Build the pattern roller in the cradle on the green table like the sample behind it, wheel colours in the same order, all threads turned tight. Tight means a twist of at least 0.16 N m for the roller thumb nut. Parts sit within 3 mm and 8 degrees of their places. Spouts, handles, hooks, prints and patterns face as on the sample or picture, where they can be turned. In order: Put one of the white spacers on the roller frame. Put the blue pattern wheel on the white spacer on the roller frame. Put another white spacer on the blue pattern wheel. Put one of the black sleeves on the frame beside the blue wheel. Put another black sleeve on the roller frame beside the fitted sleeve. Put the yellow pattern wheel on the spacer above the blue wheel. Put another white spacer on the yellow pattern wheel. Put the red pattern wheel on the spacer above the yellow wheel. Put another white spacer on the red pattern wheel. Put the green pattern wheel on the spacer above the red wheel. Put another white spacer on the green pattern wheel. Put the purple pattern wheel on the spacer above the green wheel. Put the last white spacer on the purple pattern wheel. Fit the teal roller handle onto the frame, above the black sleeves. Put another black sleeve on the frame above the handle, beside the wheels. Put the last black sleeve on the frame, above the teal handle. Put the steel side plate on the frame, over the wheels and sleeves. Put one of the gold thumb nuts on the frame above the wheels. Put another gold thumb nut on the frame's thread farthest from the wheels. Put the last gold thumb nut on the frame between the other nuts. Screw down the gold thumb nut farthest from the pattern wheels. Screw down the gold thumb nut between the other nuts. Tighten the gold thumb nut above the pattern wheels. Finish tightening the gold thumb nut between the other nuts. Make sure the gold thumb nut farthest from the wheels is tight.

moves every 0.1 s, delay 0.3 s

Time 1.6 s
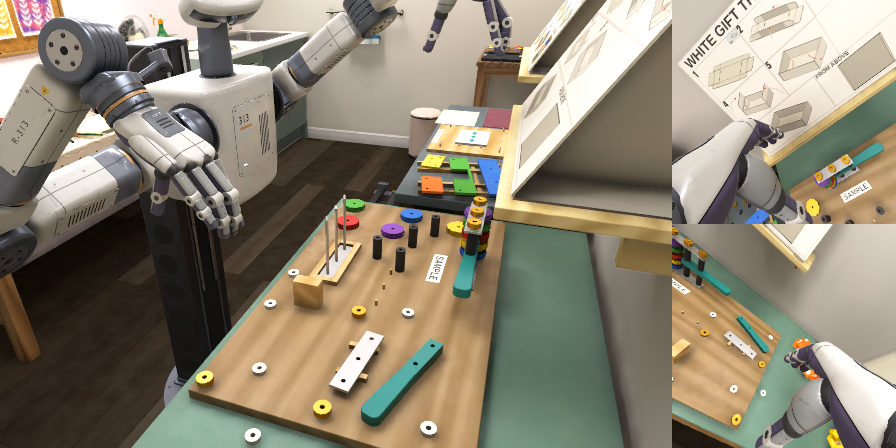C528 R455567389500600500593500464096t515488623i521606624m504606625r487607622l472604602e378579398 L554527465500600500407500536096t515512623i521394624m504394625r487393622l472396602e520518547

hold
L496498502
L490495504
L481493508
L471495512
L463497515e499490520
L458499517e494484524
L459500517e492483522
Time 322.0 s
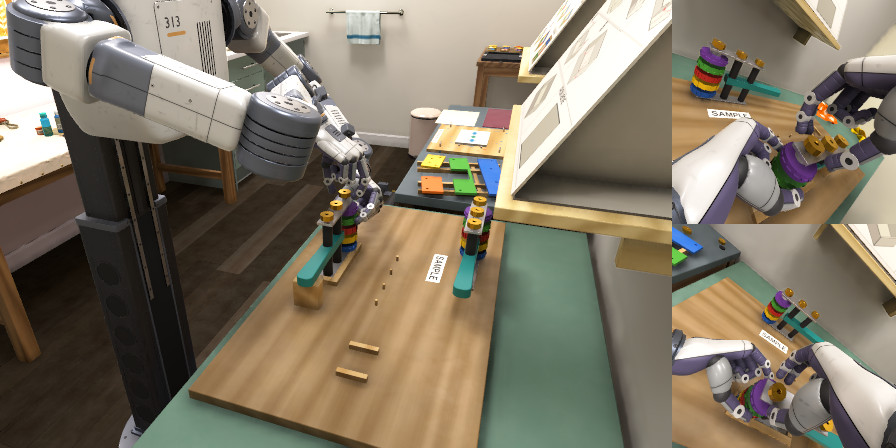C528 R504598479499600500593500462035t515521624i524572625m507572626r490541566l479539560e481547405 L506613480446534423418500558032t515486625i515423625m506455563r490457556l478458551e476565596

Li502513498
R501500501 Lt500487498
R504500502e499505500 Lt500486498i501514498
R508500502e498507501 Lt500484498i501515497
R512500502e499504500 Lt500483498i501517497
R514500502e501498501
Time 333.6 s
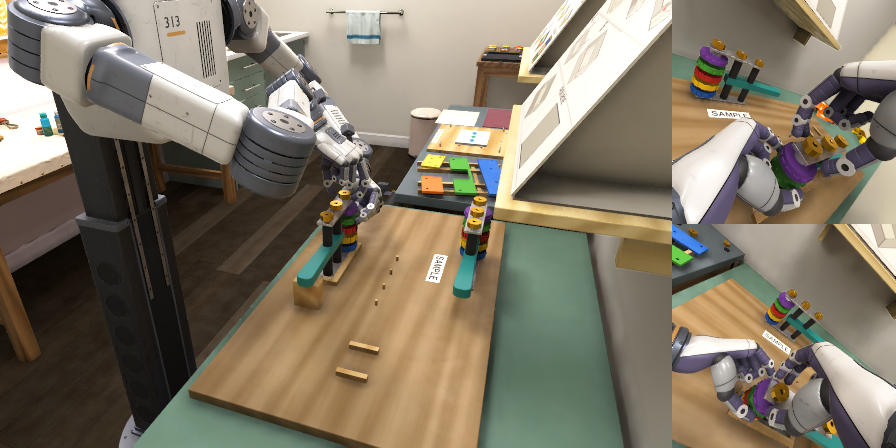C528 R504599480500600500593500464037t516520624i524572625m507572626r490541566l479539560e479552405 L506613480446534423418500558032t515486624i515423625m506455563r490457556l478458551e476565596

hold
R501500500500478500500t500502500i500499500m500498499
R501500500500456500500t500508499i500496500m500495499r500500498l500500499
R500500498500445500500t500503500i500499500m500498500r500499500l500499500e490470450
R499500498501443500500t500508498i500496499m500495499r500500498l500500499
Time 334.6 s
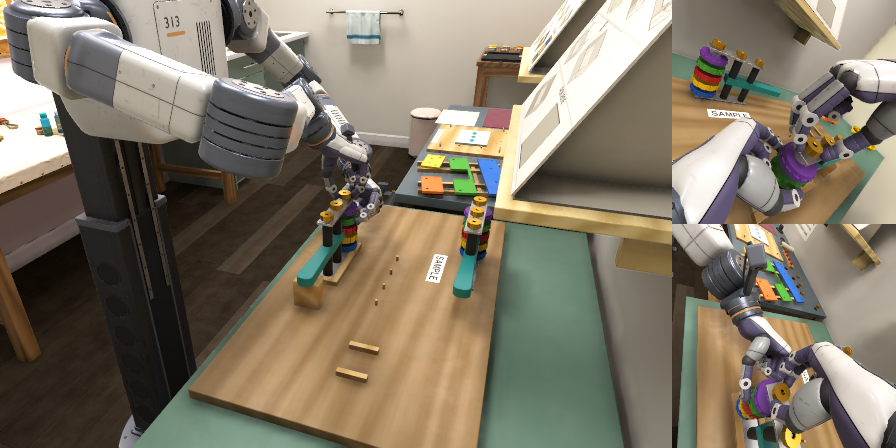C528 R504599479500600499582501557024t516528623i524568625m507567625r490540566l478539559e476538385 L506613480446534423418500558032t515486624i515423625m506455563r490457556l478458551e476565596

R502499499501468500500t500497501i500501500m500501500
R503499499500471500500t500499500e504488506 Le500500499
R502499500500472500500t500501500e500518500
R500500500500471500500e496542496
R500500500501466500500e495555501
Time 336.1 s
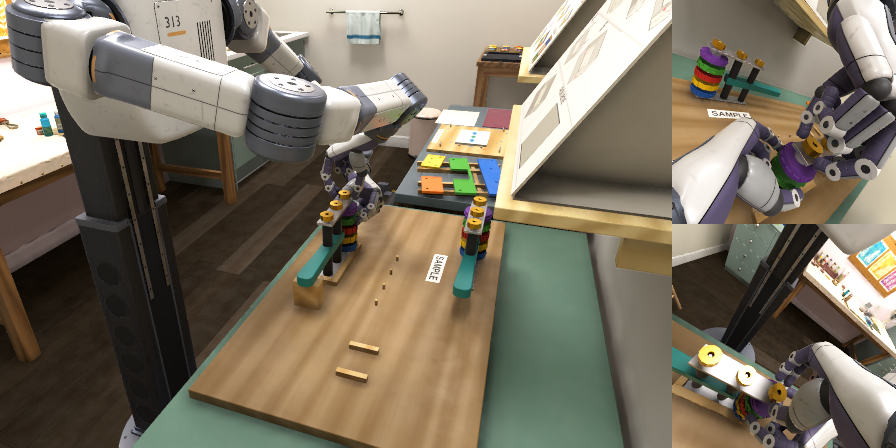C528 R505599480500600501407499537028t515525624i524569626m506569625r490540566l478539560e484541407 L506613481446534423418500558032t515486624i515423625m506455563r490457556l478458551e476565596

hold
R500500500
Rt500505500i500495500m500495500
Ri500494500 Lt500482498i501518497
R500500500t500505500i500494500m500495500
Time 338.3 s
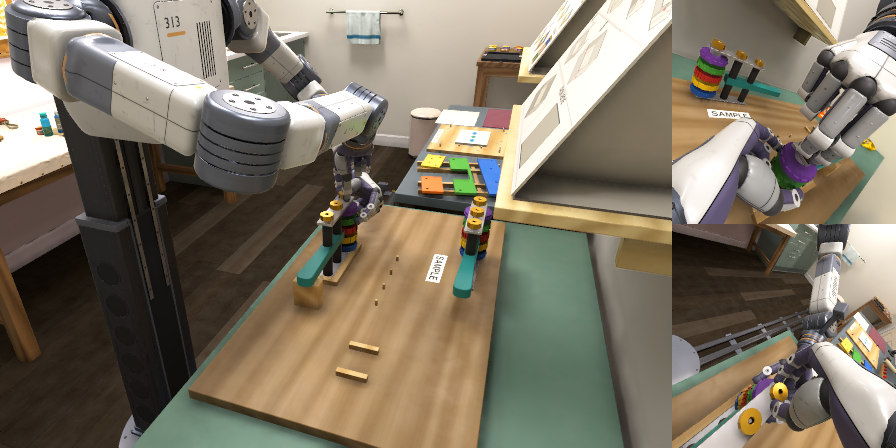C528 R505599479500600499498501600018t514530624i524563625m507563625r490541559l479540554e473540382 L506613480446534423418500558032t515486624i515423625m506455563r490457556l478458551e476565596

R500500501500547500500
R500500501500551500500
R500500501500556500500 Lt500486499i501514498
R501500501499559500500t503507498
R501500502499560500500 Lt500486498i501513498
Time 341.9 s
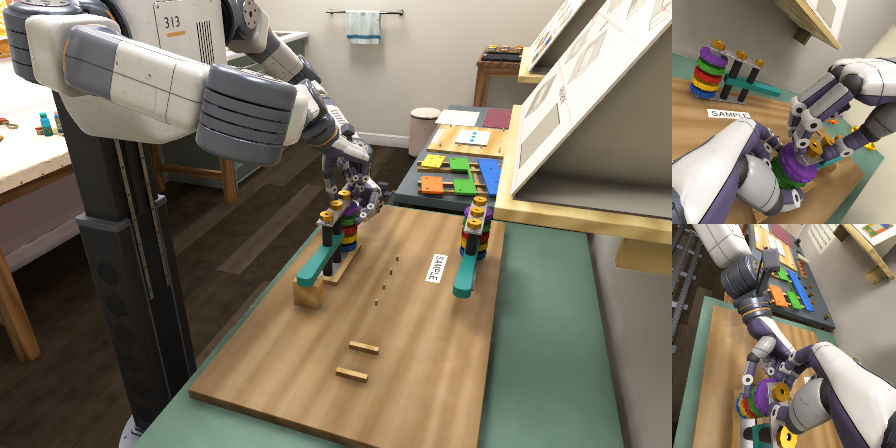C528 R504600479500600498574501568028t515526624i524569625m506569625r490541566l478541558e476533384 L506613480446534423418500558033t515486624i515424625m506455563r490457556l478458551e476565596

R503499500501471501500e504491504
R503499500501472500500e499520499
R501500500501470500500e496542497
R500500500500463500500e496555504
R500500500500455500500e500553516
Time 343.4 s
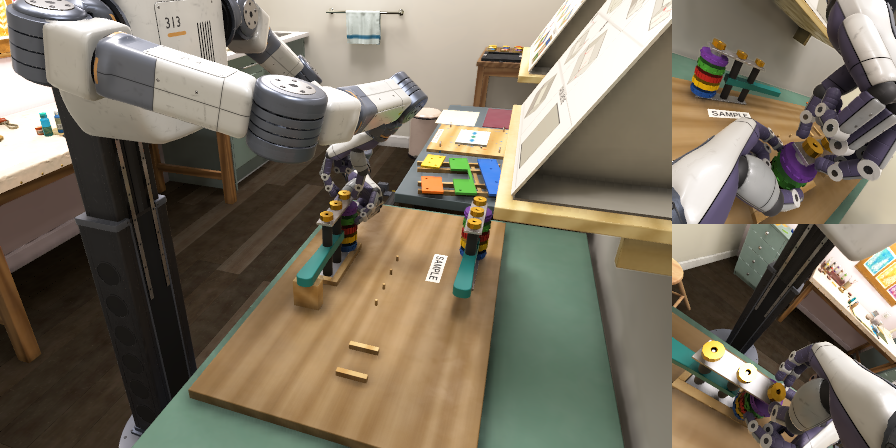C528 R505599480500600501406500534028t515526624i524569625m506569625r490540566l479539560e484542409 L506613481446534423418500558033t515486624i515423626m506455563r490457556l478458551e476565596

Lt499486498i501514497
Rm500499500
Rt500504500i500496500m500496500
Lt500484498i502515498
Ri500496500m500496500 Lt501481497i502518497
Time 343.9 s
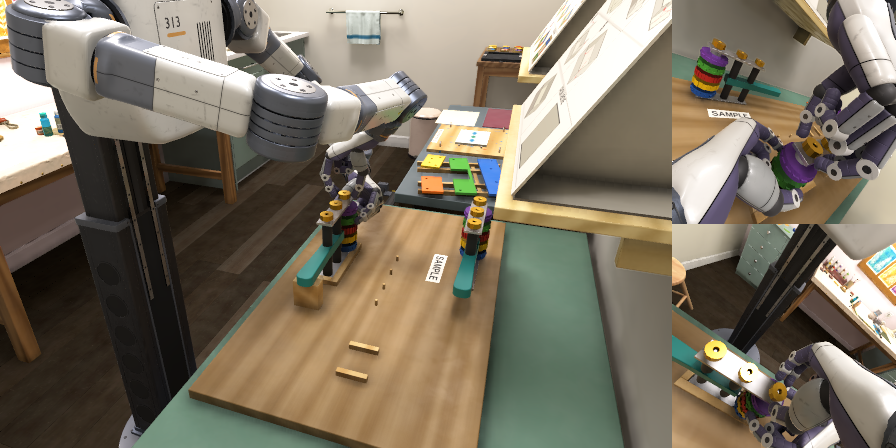C528 R505599480500600500406500534028t515526624i524569625m506569625r490540566l479539560e484542409 L506613481446534423418500558033t515486624i515423625m506455563r490457556l478458551e476565596

Rt500503500i500496500m500496500 Lt501480497i502519497
Rt500498500i500496500m500496500 Li501519496
Ri500501500m500495500 Lt500481497i501518496
Rt500501500i499499500m500499500 Lt500483498i501517497
Rt500507499i499497499m500498499r500500498l500500498 Lt500484498i501516497
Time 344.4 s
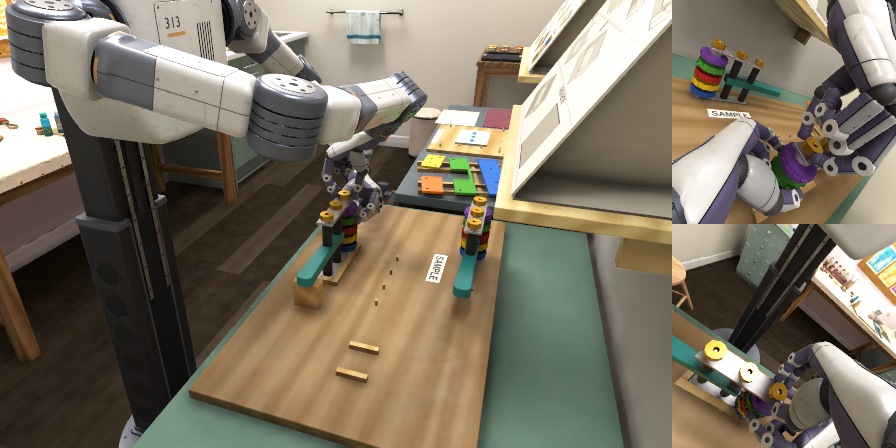C528 R505599479500600500406500534020t515529624i524564625m506563625r490540566l479539560e484541409 L506613481446534423418500558032t515486624i516423625m506455563r490457556l478458551e476565596

Rr500500497l501500497 Li501515497
Lt500485498
R500500500500514500500t500504499r500500497l501501497 Li501514498
R500501500500536500500r500500497
R500501499500553500500e482508453 Li502514498
R500500499501558500500r500501498l500501499
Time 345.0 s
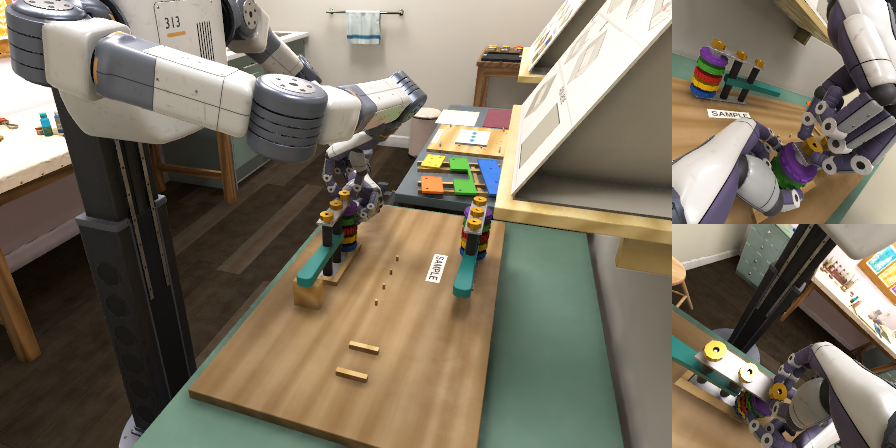C528 R505599479500600500406500534018t515529624i524564625m506562625r490540564l479539557e484541409 L506613480446534423418500558033t515486624i515424625m506455563r490457556l478458551e476565596

R500500499501556500500t501505499l500501499
R500500500501553500500t502506499i500496499m500497499r499501498l500501498e481495461
R499500500501549500500t502507499 Lt500483498i501516497
R499500500501546500500r500501498e487494477
R499501500500543500500r500501498l500500499
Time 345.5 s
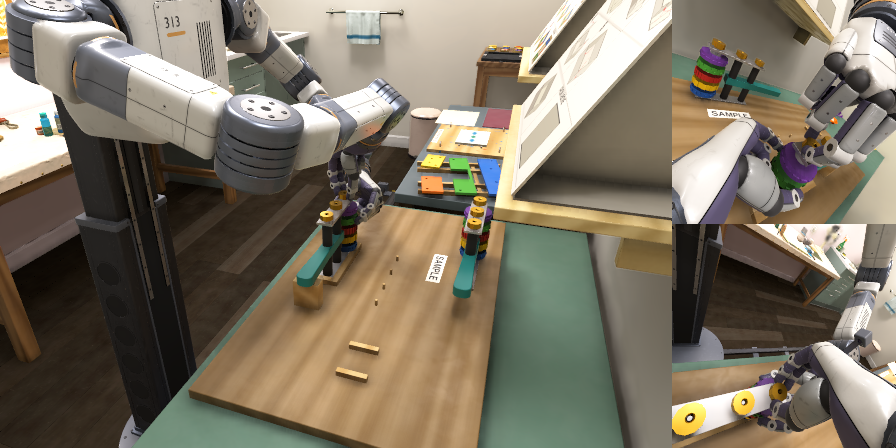C528 R505599479500600499460501592018t514529624i524563625m506562625r490541560l479541555e476544390 L506613480446534423418500558033t515486624i516423625m506455563r490457556l478458551e476565596

R499501500500542500500e491510493 Lt500484498
R499501501500543500500
R499501501500545500500
R500501501500550500500
R500501501500555500500 Lt500485498i501514498
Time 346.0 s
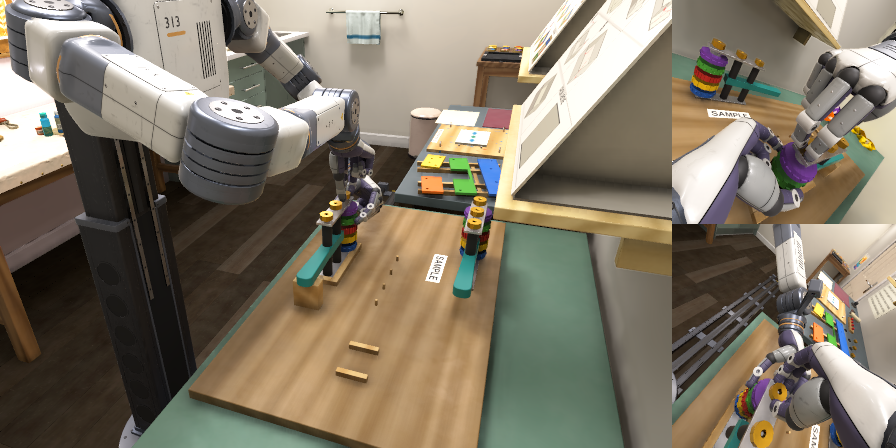C528 R505599479500600500538500592018t514530624i524563625m507562625r490542558l478541553e470543379 L506613480446534423418500558032t515486624i515423625m506455563r490457556l478458551e476565596

R500501502499558500500
R500500502499559500500t503507498e511530551
R500500502499555500500
R500500502499549500500
R500500503499544501500e518494543
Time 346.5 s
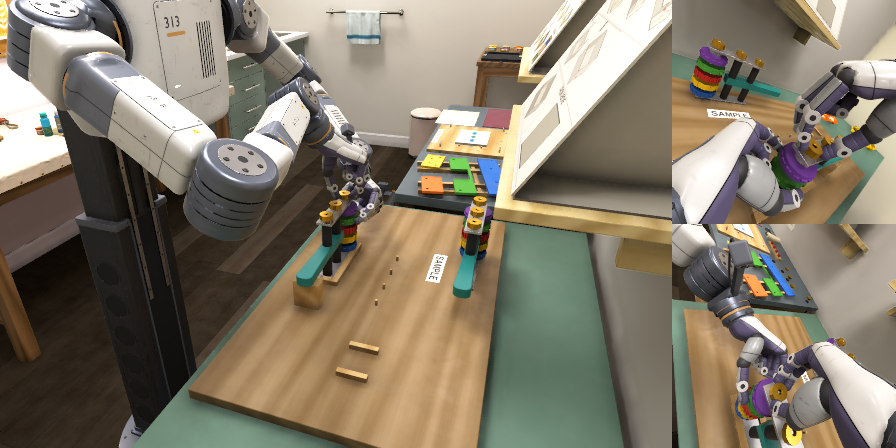C528 R504599479500600501595500530018t514529624i524563625m507562625r490542558l478541552e469558389 L506613480446534423418500558033t515486624i515423625m506455563r490457556l478458551e476565596

R500500503499540501500e535455532
R501500502498537500500t505507498i499496499e540434529
R501500501498535500500e530442529
R500499501498526501500e517463523
R500499501499513501500
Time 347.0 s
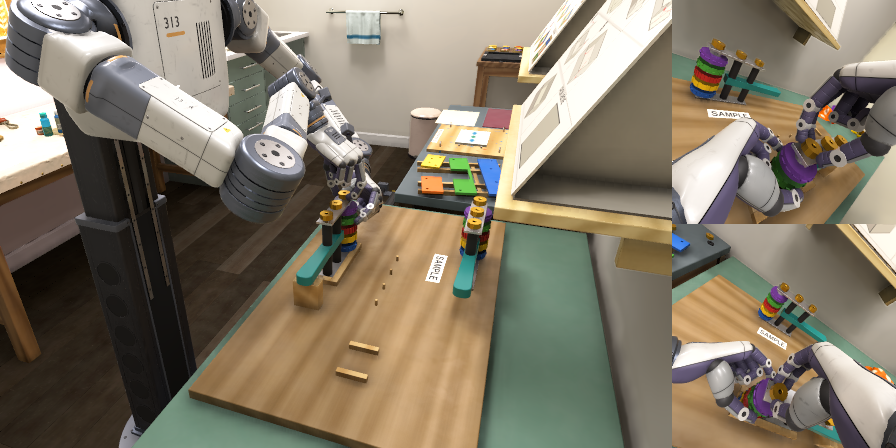C528 R504599480500600502586501449018t514530624i524563625m507562625r490542558l478541552e477559409 L506613480446535424418500558033t515486624i515423625m506455563r490457556l478458551e476565597

hold
hold
R501500501
hold
Rt502504499i499497499m500498499
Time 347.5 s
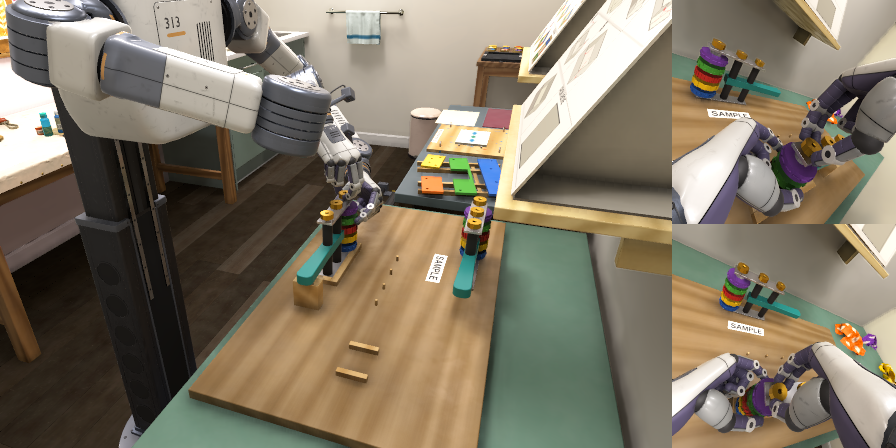C528 R504599479501600500563500422018t516530624i524563625m507562625r490542558l478541552e485543417 L506613480446534423418500558033t515486624i515423625m506455563r490457556l478458551e476565597

Rt500501500i500499500m500499500
Rt500498500i500502500m500502500
Rt500497500i500504500m500504500
Rt501496500i500504500m500504500
hold
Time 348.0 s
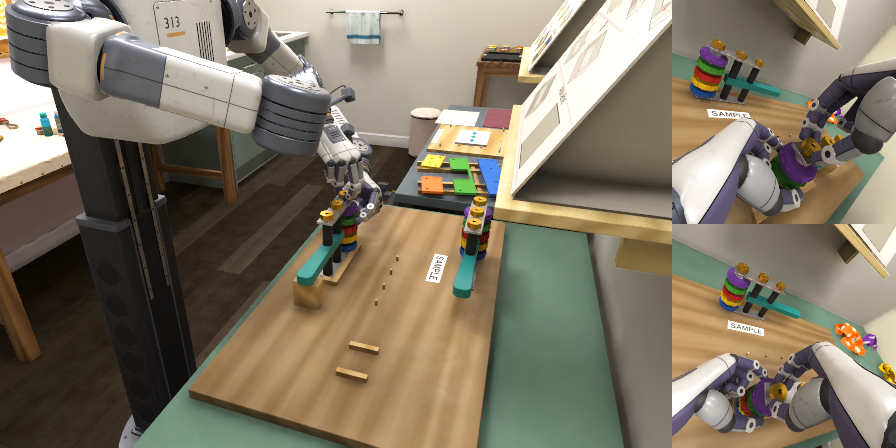C528 R504599479500600500563500422018t516529624i524563625m507562625r490542558l478541552e485543417 L506613480446534423418500558033t515486624i515423625m506455563r490457556l478458551e476565597

Rt500499500
Ri500501500m500502500r500500501l500500501
R500500500500495500500m500502500r500498503l501498503
R500500500500481500500r500497504e495509486
R500500500500468500500r500497504l500499502e489519474
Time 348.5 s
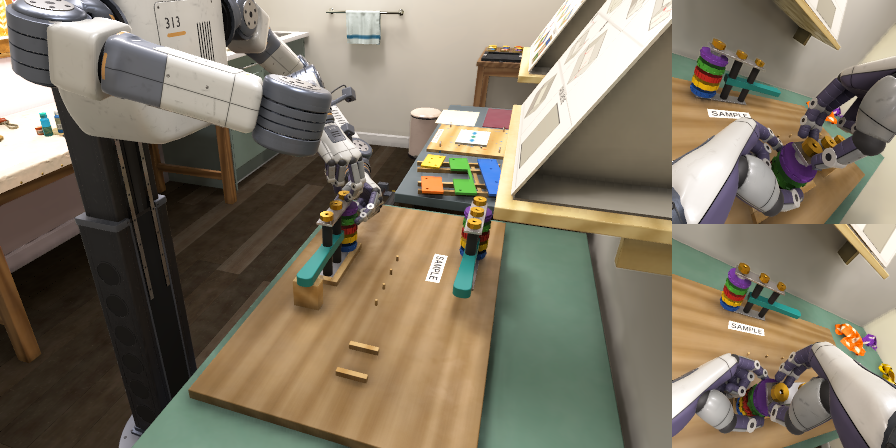C528 R505599480500600500563500422027t516525624i524568625m507567625r490542558l478541552e485543418 L506613481446534423418500558033t515486624i515423625m506455563r490457556l478458551e476565597

R499501499500461500500t500499500r500500502l500500502e484526467
R500500499500460500500r500500502l500500502e486514465
R500500499500459500500r500500502
R501499500500464499500r500500502l500500502e491493467
R501500500500478499500
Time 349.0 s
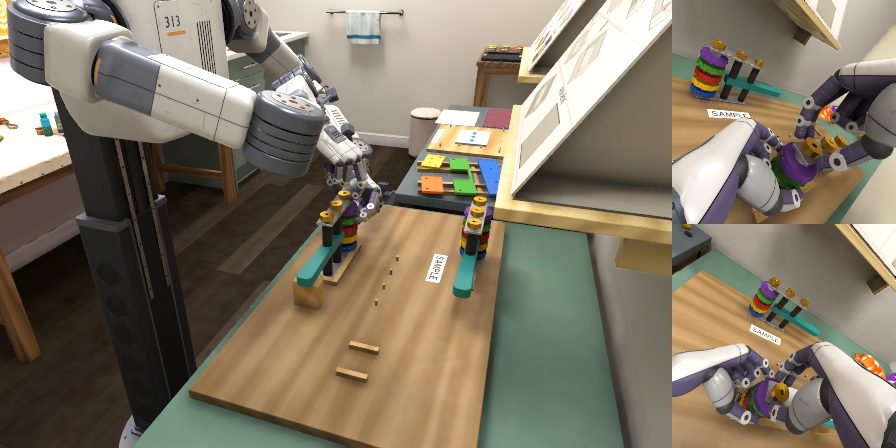C528 R504599480500600500587500450028t515525624i524569625m507568625r490539562l478539556e482549409 L506613480446534423418500558033t515486624i515423625m506455563r490457556l478458551e476565596

R502500501r500501501l500500502
Rr500501501
Rr500501501
Rr500500501
hold
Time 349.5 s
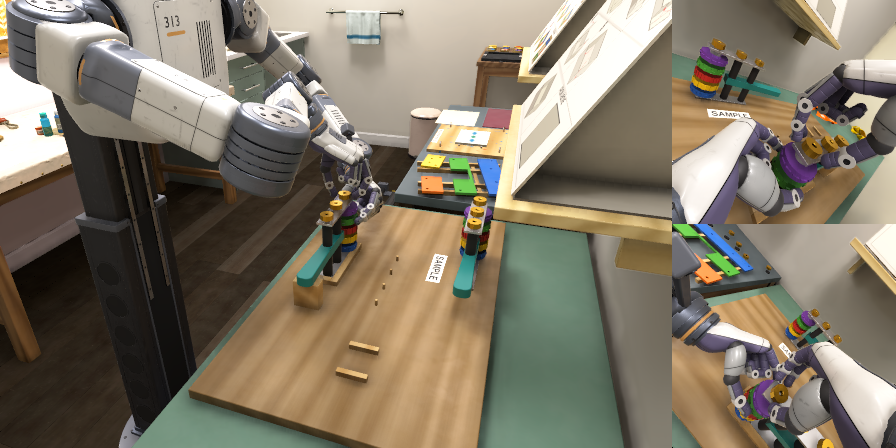C528 R505599480500600500600500496029t515525624i524569625m507569625r490539564l478539558e478548397 L506613480446534423418500558033t515486624i515423625m506455563r490457556l478458551e476565596

hold
hold
hold
hold
hold
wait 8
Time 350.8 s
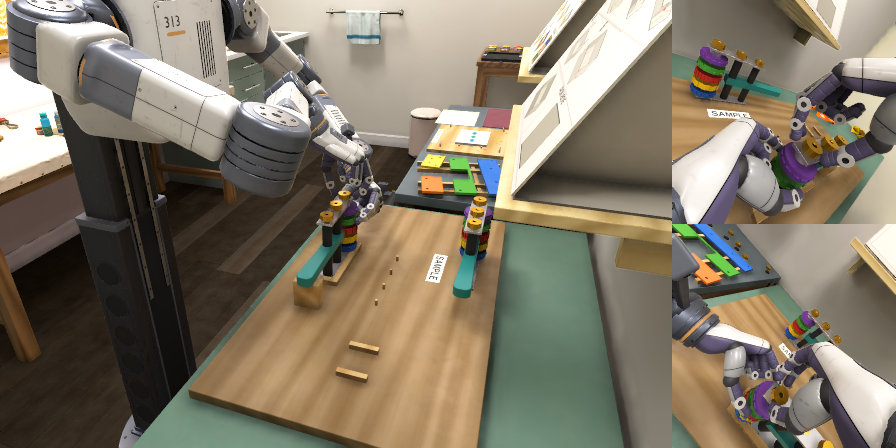C528 R505599480500600500600500496029t515525624i524569625m507569625r490540566l478539559e478548397 L506613480446534423418500558033t515486624i515423625m506455563r490457556l478458551e476565596

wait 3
Rt500501501i500497500m500497500
Rt500504501i500495500m500495500
Rt500504500i500495500m500495500
Ri500494500m500495500
Rt500500499i500494500m500495500
Ri500494500m500499500
Ri500494500
Rt500502500i499498500m500498499
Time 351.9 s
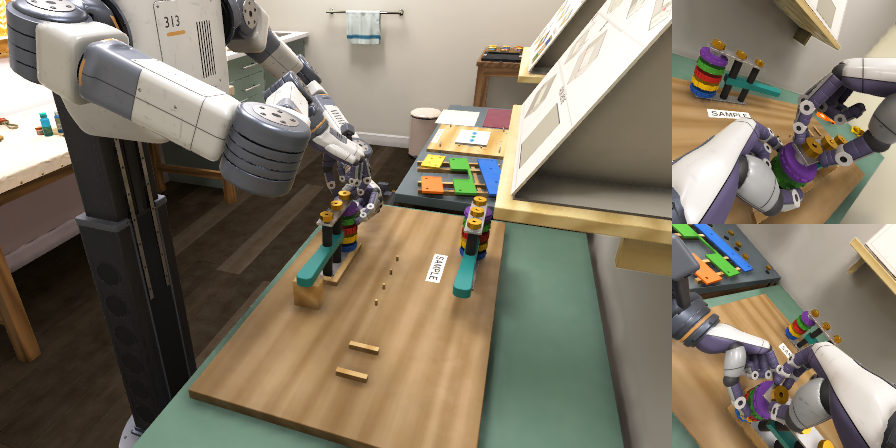C528 R505599480500600500600500496021t515526625i524562626m507563626r490540566l478539559e478548397 L506613480446534423418500558033t515486624i515423625m506455563r490457556l478458551e476565596

Rt501515497i498494498m499491497r500501499l501500499
Rt502524493i498490496m499487495r500500497l501500497
Rt502524492i498489495
R500500500500513501500t502524492i498488495m500487494r500500497
R500500499500530501500t501523493i498490496r500500497l501501498
R500500500500542500500r500500497l501501498 Lt500486499
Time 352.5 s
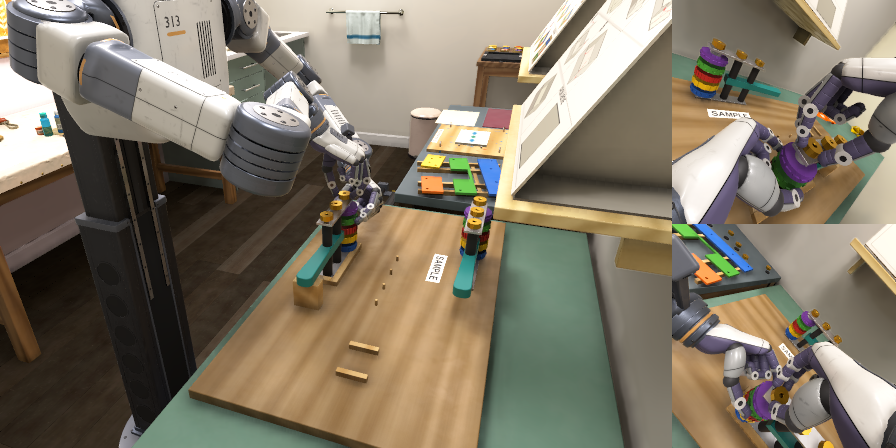C528 R505599480500600500600500496017t516527624i524557626m506561625r490540565l479539558e478548397 L506613480446534423418500558033t515486624i515423625m506455563r490457556l478458551e476565596

R499500500500546500500t501525492i497489496m498485494r500500497l500501498e509506540
R499500500500534500500t502528489i497488495m498484492r500500497l500500498e512488528
R500500500499516500500t502529489m498482492l500500498
Rt501521493i498491497m500485494r500501497l500500498
R499500499t501521493l500501498 Lt499486498i502513498
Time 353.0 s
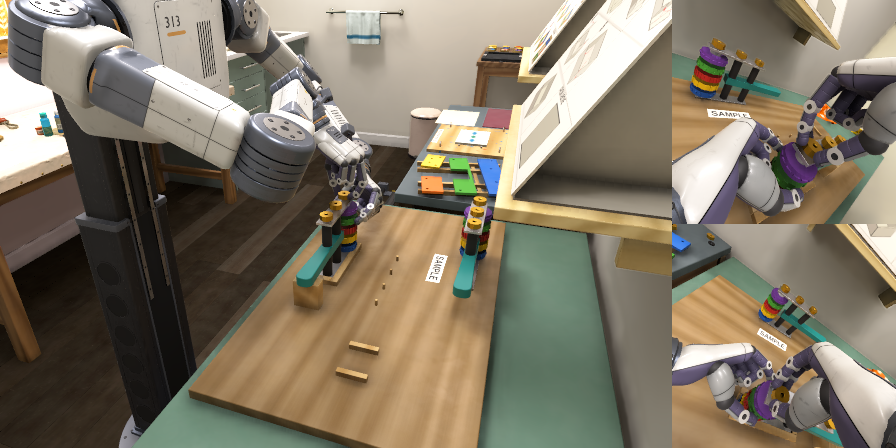C528 R505599480500600500589500455014t516529624i524556625m507561625r490540561l479540555e479554410 L506613480446534423418500558033t515486625i515423625m506455563r490457556l478458551e476565596

Rt501525491i497491496m501483493
Rt500517494i498493497m500489495
Rt500504499i500498499m499497499r500500501l500499501 Lt499484498i501514498
Rt500499500i500501500m499501500 Lt499483497i501516497
Rt500497500i500503500m499503500
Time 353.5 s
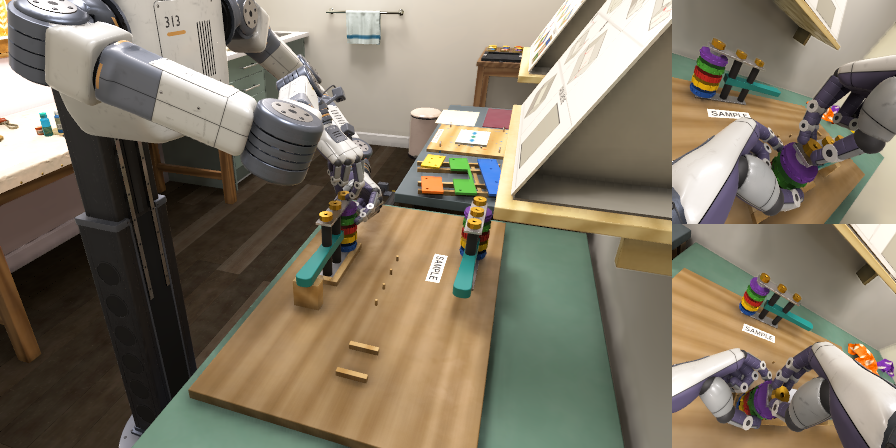C528 R505599480500600500577500436013t516530624i524555625m506561626r491541557l479541552e481551413 L506613480446534423418500558033t515487625i516424625m506455563r490457556l478458551e476565596

Rt500494500i501509500m499506500r500499501l500500501 Lt499484498
Rt499493500i501513500m500507499r500499504l501499504 Li501515497
Rt499497500i500514500m501506499
Rt499501500i498507500m502502499r500499503l500500502
R500500500500494500500i498501500r500500502l500500502
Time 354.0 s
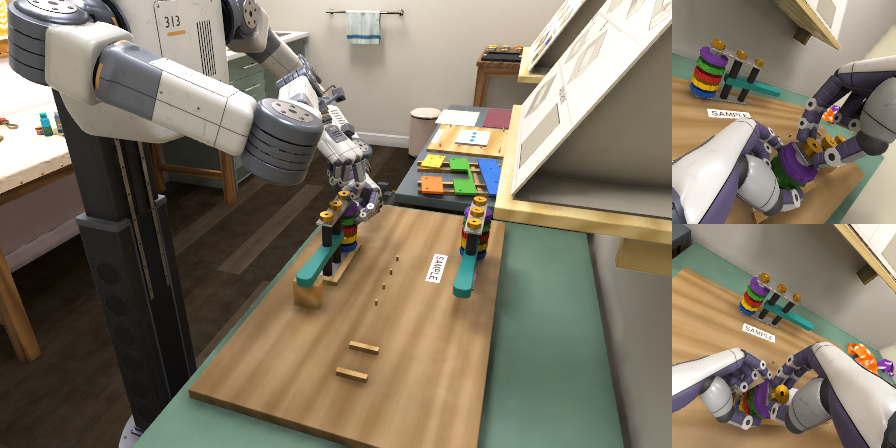C528 R505599480500600500577500436021t516526624i525559625m505565626r491541558l478540553e481551413 L506613480446534423418500558032t515486624i516423626m506455563r490457556l478458551e476565596

R500500500500478500500i499498500m501499500r500500502e496501482
R500500500500463500500i500498500m500499500e493499468
R500500499501456500500r499500502l500500502
R500500499501460500500e491491462
R501500500500475499500r500500502l500500502
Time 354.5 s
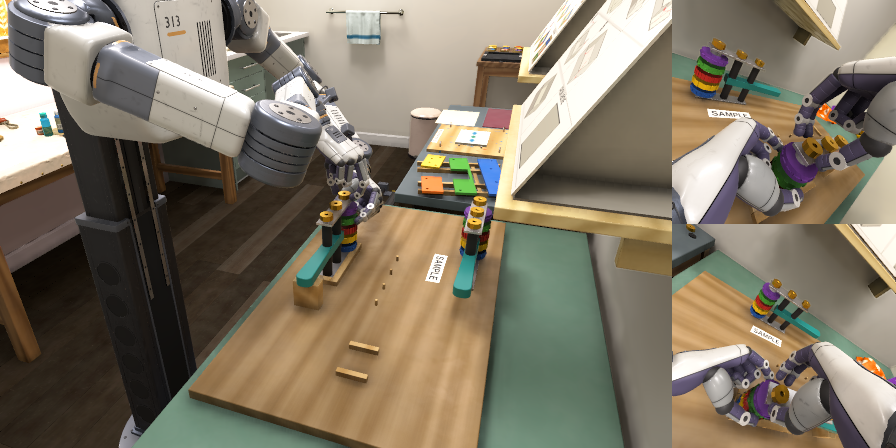C528 R505599480500600500588500453030t515524624i523570625m507570625r491539563l479539557e481551410 L506613480446534423418500558032t515486625i516423625m506455563r490457556l478458551e476565596

R501500502
R501499502501498500500r500501501 Lt501484498i501516497
hold
hold
hold
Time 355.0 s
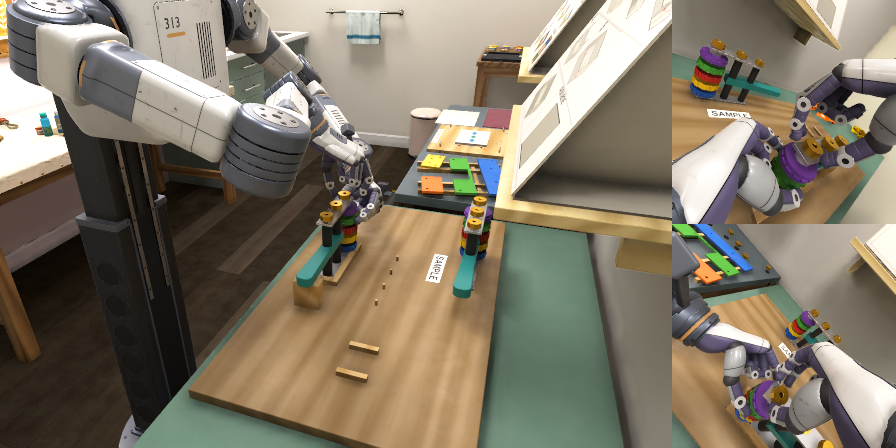C528 R505599480500600500600500496029t515524624i524569625m506569625r490539565l478539559e478548397 L506613480446534423418500558033t515486625i516423625m506455563r490457556l478458551e476565597

hold
hold
Rt500504500i500496500m500495500 Li502515498
hold
Rt500504500i500496500m500495500
Rt500499500i500496500m500495500
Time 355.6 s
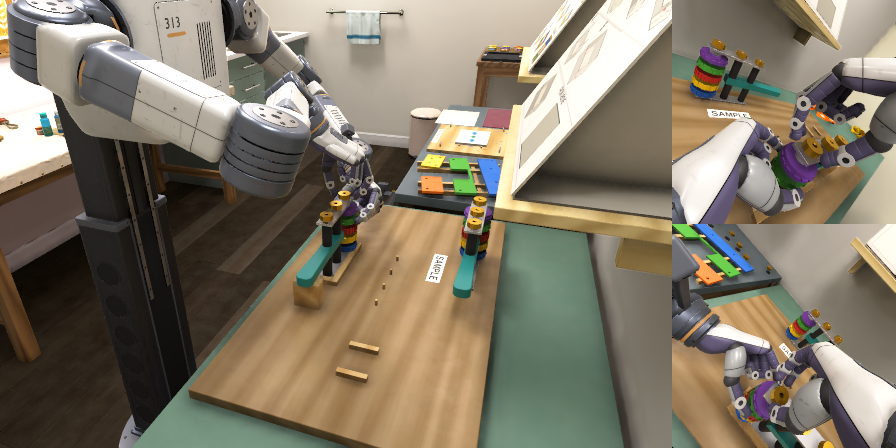C528 R505599480500600500600500497029t515524624i524569625m506569625r490540566l478539560e478548397 L506613480446534423418500558033t515486625i515424625m506455563r490457556l478458551e476565596

Ri500496500m500495500
Ri500496500m500495500 Lt500485498i501514497
Ri500496500m500501500
Ri500496500
Ri500496500 Lt500484498i501515498
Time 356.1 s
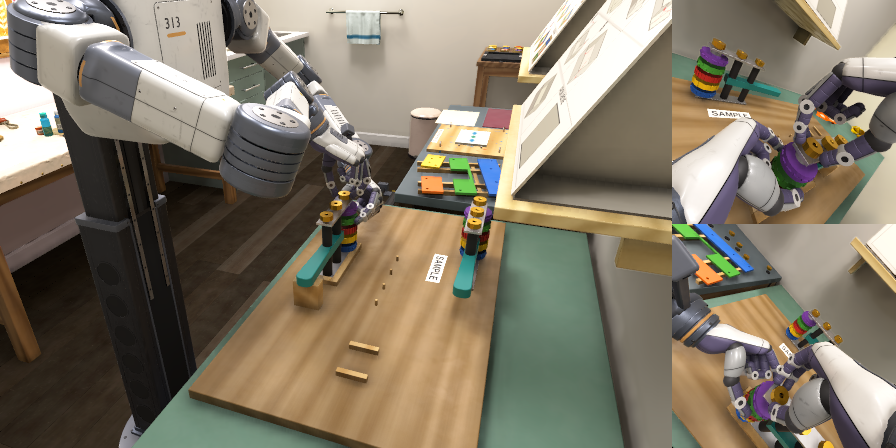C528 R505599480500600500600500497022t515526624i524563625m506562626r490540566l478539560e478548397 L506613480446534423418500558033t515486625i516423626m506455563r490457556l478458551e476565597

Ri500495500 Lt500481497i501518497
Rt500509499i499497499m500495499l500500499 Lt500480497
Rt501516496i498494497m500492497r500500497l501500497 Lt500482497
R500501500499506500500t501516496 Lt500483498i501516497
R500501500499522500500t501516495i499492496m499492496r500500497 Lt500485498i501515497
